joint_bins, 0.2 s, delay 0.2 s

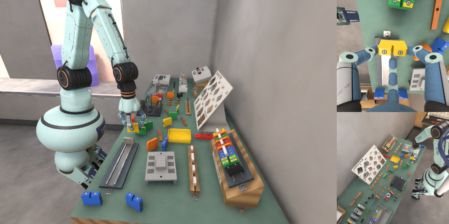R joints 36 10 133 13 31 -12, 264 -194 934, 1 3 -100, 82 -57 -1, 40, tips 0 -39 147, 31 19 147, -7 4 147. Torso joints 272. Base. Camera 369 -856 1328, 8 90 -44, 100 -8 1

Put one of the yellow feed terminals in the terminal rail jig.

131 133 128 129 123 124 44 128 128 128 128 128 128 128 128 128 128 128 128 128
